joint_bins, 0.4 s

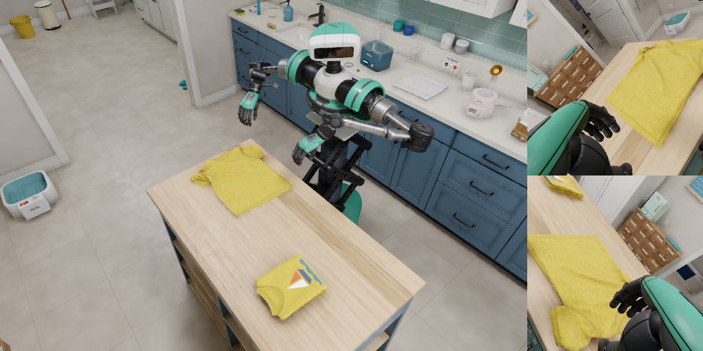R joints 39 68 -20 141 67 -79 32, 402 -177 181, 8 3 -100, 90 44 8, 45, tips 15 17 124, 21 76 126, 4 77 125, -13 77 122, -27 80 109. L joints 65 87 -47 140 77 -62 33, 400 204 186, 7 -4 -100, -91 41 -8, 45, tips 15 -17 124, 21 -77 125, 4 -77 125, -12 -78 122, -28 -79 109. Torso joints 260. Base. Camera 1206 1036 1200, -42 -59 -69, -79 61 -5

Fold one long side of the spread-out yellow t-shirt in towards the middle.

126 127 126 130 121 128 135 97 128 132 128 128 124 128 128 125 128 128 125 128 128 125 128 127 119 126 129 115 121 141 100 128 124 128 128 130 128 128 131 128 128 132 128 128 131 128 128 128 128 128
